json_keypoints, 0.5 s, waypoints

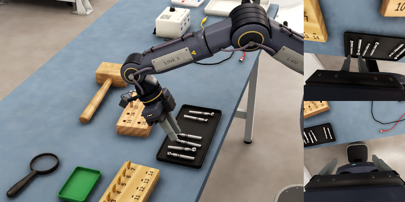R 375 39 291, 0 0 -100, 0 -100 0, 110. L 470 429 82, -46 -7 -89, 13 -99 1, 22. Camera 60 1336 872, 38 -73 -56, -90 -44 -5
{"right": {"points": [375.4, 38.9, 410.7, 375.2, 103.8, 290.6, 375.1, -26.2, 290.8]}, "left": {"points": [524.9, 437.6, 188.2, 472.3, 408.7, 82.2, 467.0, 450.3, 81.8]}}

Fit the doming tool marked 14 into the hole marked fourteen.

{"right": {"points": [375.3, 38.7, 410.7, 375.2, 103.7, 290.7, 375.1, -26.3, 290.7]}, "left": {"points": [520.0, 451.3, 157.1, 457.8, 421.3, 56.7, 452.0, 462.8, 56.7]}}
